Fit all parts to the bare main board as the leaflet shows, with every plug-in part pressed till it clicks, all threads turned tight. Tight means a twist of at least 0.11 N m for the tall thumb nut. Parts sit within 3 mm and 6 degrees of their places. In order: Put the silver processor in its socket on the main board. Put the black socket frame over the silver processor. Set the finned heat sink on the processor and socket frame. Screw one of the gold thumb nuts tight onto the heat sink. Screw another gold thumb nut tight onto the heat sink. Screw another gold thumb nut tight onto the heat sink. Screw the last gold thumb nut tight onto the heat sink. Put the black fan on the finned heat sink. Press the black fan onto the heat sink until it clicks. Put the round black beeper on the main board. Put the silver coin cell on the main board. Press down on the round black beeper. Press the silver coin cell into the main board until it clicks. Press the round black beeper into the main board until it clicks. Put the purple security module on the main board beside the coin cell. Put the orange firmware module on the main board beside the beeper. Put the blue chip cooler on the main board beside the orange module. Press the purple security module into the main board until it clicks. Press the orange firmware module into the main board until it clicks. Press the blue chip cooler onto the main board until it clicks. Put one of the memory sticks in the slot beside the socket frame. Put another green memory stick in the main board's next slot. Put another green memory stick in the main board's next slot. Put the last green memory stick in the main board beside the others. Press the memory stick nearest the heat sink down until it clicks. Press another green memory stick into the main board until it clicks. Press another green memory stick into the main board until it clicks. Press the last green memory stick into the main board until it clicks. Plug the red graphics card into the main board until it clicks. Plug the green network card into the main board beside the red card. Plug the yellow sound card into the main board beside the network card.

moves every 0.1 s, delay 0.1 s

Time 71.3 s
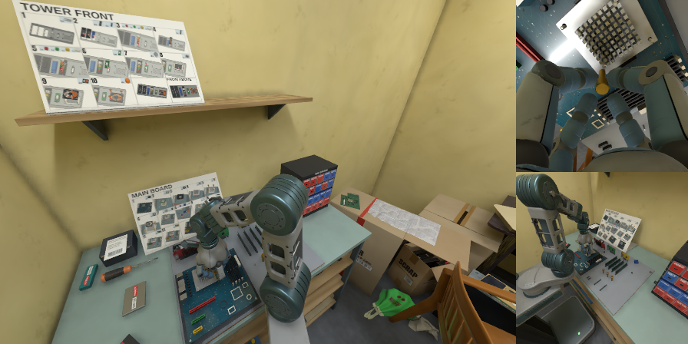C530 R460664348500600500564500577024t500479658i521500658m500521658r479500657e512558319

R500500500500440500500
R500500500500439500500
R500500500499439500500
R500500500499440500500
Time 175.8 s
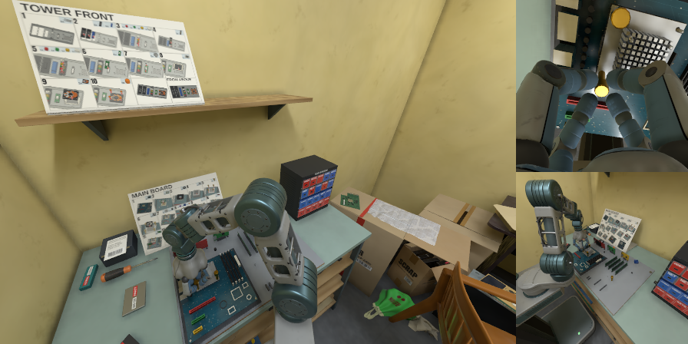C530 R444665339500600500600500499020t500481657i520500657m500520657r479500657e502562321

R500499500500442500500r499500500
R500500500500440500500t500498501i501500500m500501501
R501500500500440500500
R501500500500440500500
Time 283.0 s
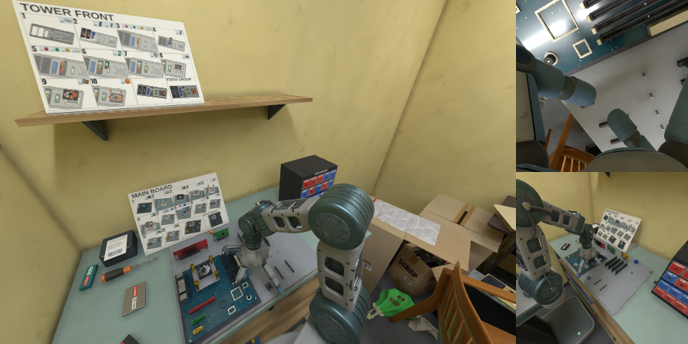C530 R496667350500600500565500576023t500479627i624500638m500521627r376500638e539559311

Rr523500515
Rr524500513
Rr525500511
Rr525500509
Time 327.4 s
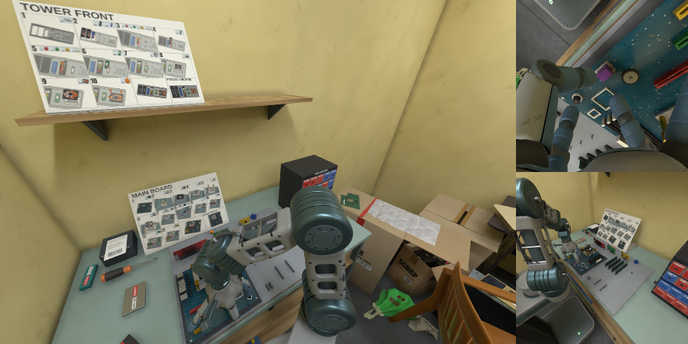C530 R478667323511599507450499587027t500478658i627500636m500524658r451500665e528560309

Ri498500502r526500495
Ri487500511r525500493
Ri478500517r524500491
Ri482500513r523500490
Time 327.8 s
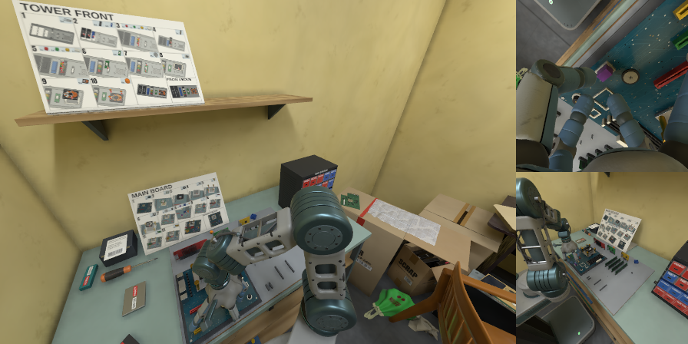C530 R478667323511599507450499587025t500478658i617500644m500522658r480500658e528560309

Ri477500514r522500488
Ri475500512r521500486
Ri475500511r520500485
Ri474500509r519500484
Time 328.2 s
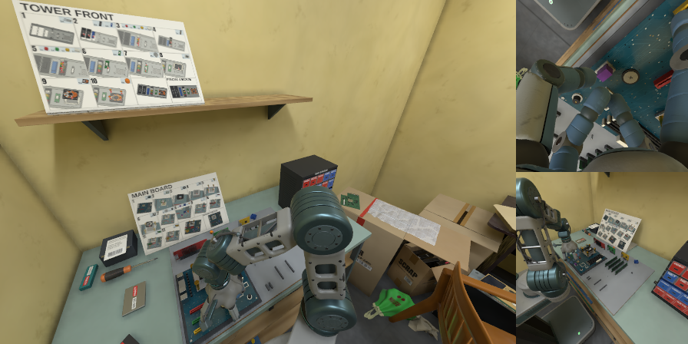C530 R478667323511599507450499587025t500478658i590500659m500522658r505500644e528560309

Ri474500506r517500483
Ri473500505r512500485
Ri473500503r507500488
Ri473500500r504500490
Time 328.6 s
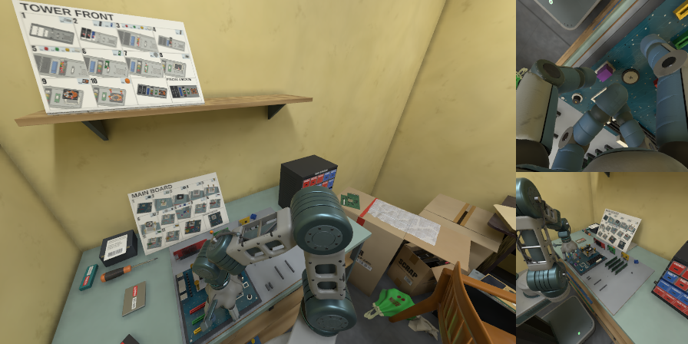C530 R478667323511599507450499587025t500478658i564500666m500522658r521500628e528560309

Ri473500498r502500491
R500498500i474500496r502500491
R499489502i474500494r501500492
R497478506500499500500i475500492r501500491
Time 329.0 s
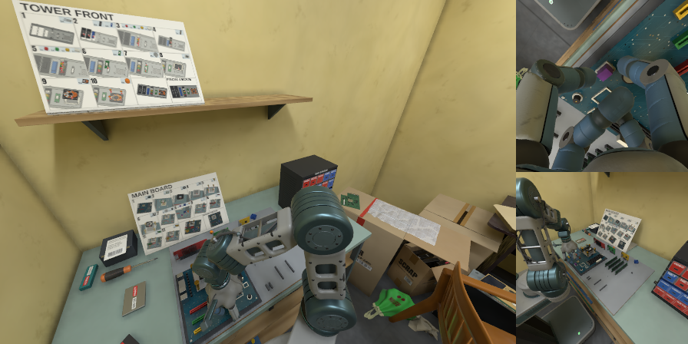C530 R478665323511599507450499587025t500478658i529500663m500522658r524500616e529559309

R493474516499496500500i476500491r500500492
R488477527499492500500i477500489r500500491
R483486539498490500500i478500487r500500491
R480494546498488501500i479500486r500500491
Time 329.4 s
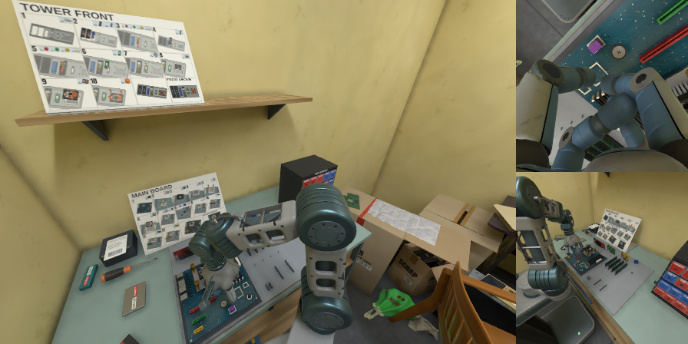C530 R473656334510599506442501581025t500478658i505500654m500522658r524500605e528559312

R478499549498487501500i480500485r500500493
R478500549499487501500i481500484
R478500549499488501500i485500485
R478500549499488502500i487500486
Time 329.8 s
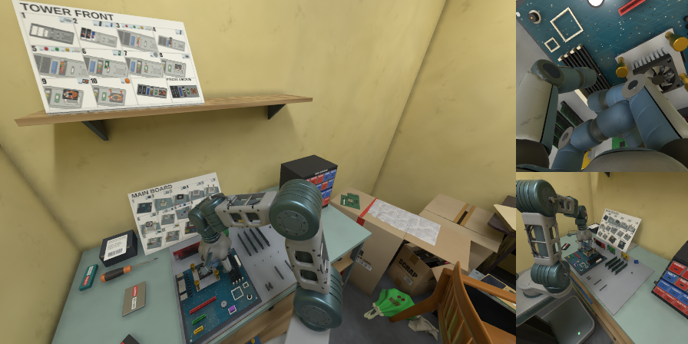C530 R464655354508600504428503569025t500478658i489500641m500522658r522500600e517562320

R478501549499487502500i489500487e476516525
R478501549499487502500i490500487
R479500549499487502500i491500487
R478500550499487502500i491500487
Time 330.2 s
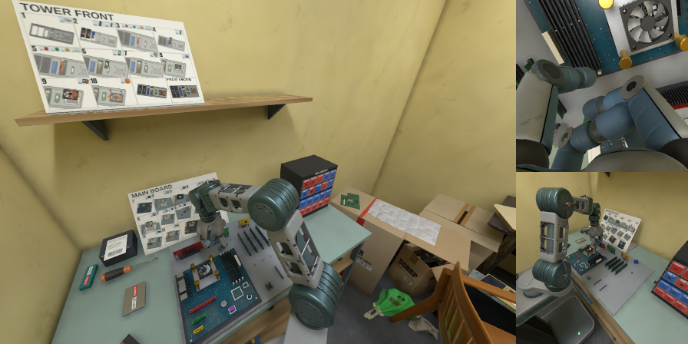C530 R455655375505600502416503555025t500478658i485500633m500522658r522500598e506569332

R477501549499487502500i492500487
R478501549500487502500i492500486
R478500549500487502500i493500486
R478501547500488502500i493500486
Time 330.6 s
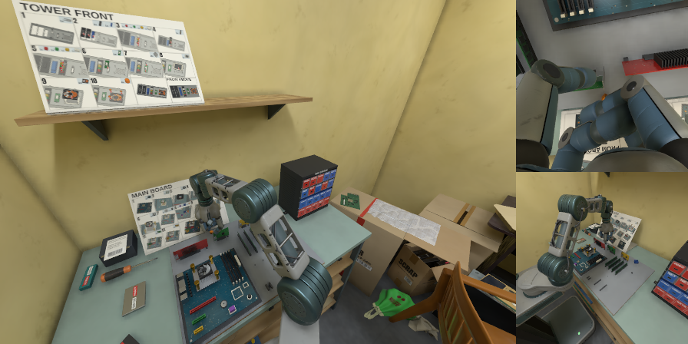C530 R446655396502600501407502537025t500478658i482500626m500522658r522500596e495577346

R480509542500489502500i493500486
R484518534500491501500i493500486
R491526521500495501500i493500485
R496531508
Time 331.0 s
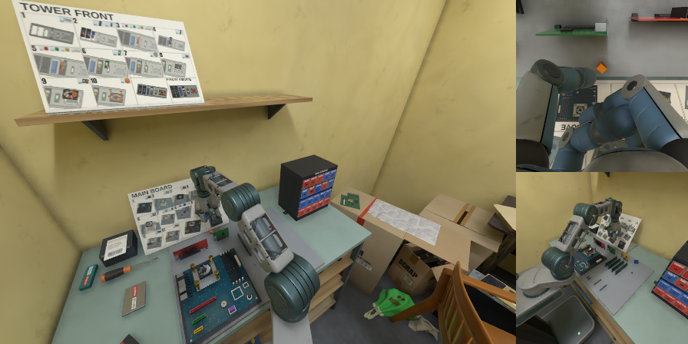C530 R440661411500600499403501525025t500478658i482500623m500522658r522500595e486588356

R499527500i493500485e501511503
R500519499i493500485
R500510500i493500485
R500504500i493500485
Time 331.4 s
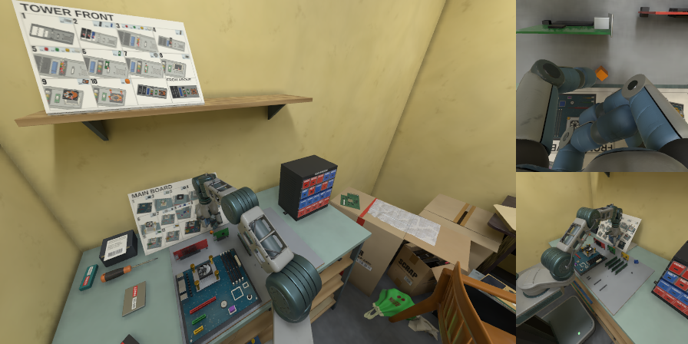C530 R439670411500600500403500525025t500478658i482500623m500522658r523500595e486592358

Ri493500484
hold
R500501500
R500510500i493500484
R500519500
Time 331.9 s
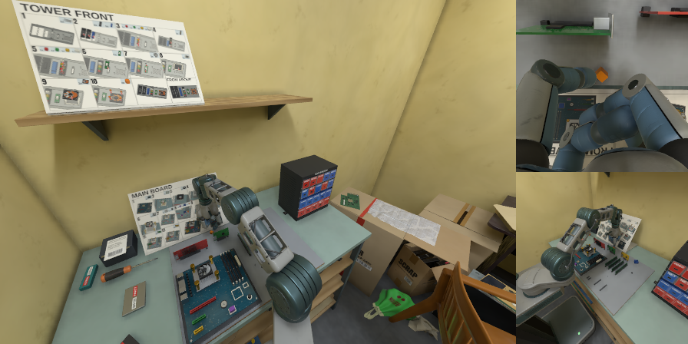C530 R439672411500600500403500525025t500478658i483500622m500522658r523500594e486592358

R500521500
R500518500
R500510500i493500484
hold
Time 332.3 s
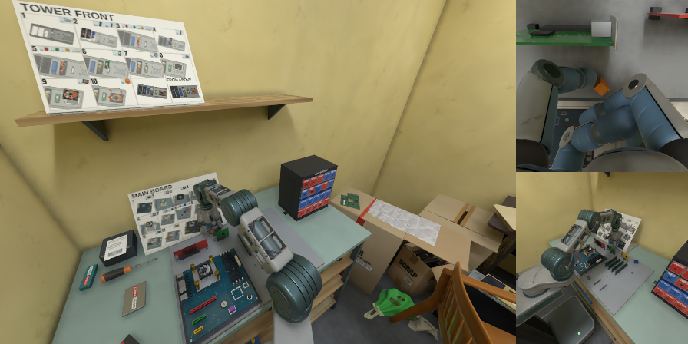C530 R439679411500600500403500525025t500478658i483500622m500522658r523500594e485595359

hold
Ri492500484
Rt500508500m500492500
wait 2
Rm500496500
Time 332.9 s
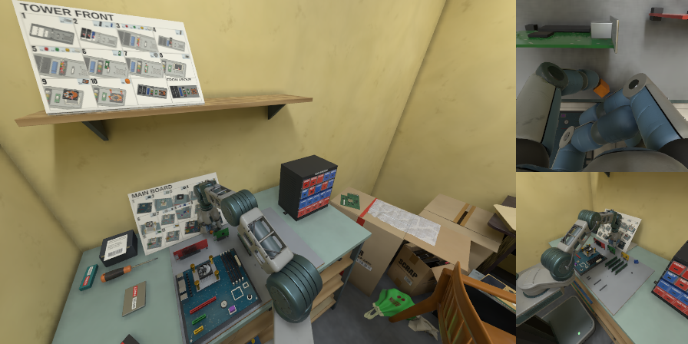C530 R439679411500600500403500525013t500484658i483500622m500516658r523500594e485595359

Rt500502499m500496499
Rt500504499m500494499
Rt500505498m500493498
Rt500506498m500492497
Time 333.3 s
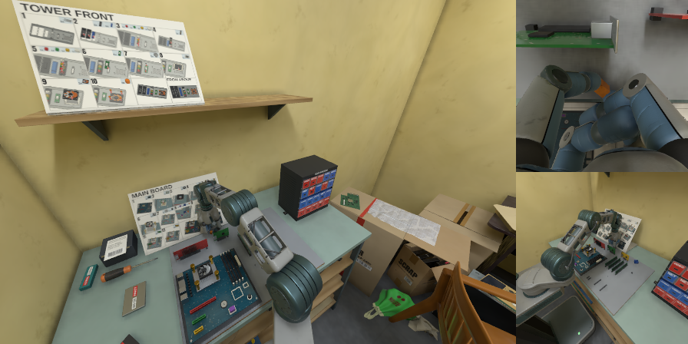C530 R439679411500600500403500525011t500485658i483500622m500515658r523500593e485595359

Rt500506497m500492495
Rt500507497m500491495
hold
hold
